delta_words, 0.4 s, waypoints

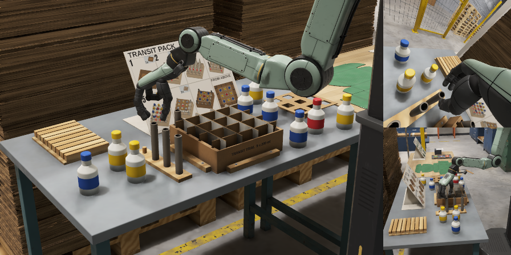R -123 620 1550, 0 100 0, -94 0 34, 35, tips 19 29 148, 31 83 150, 8 83 150, -13 48 80. Base. Camera 780, -1 39 92, 100 2 0

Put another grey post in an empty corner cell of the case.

R down 6 tipaway 0 close 7t500505500i500495500m501495500r500500499 B500500500
